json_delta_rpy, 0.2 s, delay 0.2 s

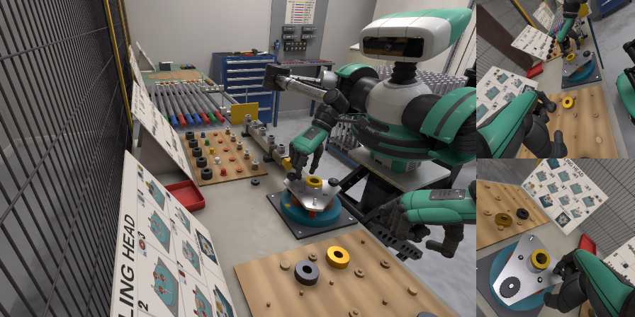R 410 58 85, 0 0 -100, 96 27 0, 25, tips 15 17 124, 16 71 125, 6 43 74, -10 40 66, -21 39 60. L 415 390 143, 0 0 -100, -50 86 0, 23, tips 16 -20 106, 17 -73 107, 6 -44 74, -10 -40 67, -22 -39 60. Base. Camera 806 590 480, -29 -83 -48, -95 32 1

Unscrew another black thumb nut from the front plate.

{"right": {"position": {"x": 2.3, "y": -9.1, "z": 0.2}, "grip": 0.25, "index": {"index_x": -1.1, "index_y": 3.3, "index_z": 0.4}}, "left": {"grip": 0.25}}
